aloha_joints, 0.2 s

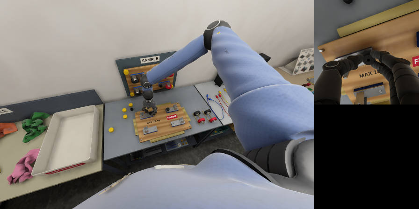R joints 94 21 -128 106 -54 -7 -79, 660 -71 62, 1 0 -100, -31 -95 0, 17, tips 0 -19 176, 15 19 177, -15 22 178. Torso joints 858. Camera 133 -21 866, 59 -13 -79, -22 -98 0
[1.635, 0.368, -2.225, 1.858, -0.949, -0.124, -1.387, 0.11, 0.000, -0.019, 0.176, 0.015, 0.019, 0.177, -0.015, 0.022, 0.178, 0.858]

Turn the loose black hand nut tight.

[1.599, 0.394, -2.163, 1.858, -1.008, -0.142, -0.975, 0.01, 0.000, -0.003, 0.169, 0.015, 0.007, 0.173, -0.015, 0.009, 0.173, 0.857]
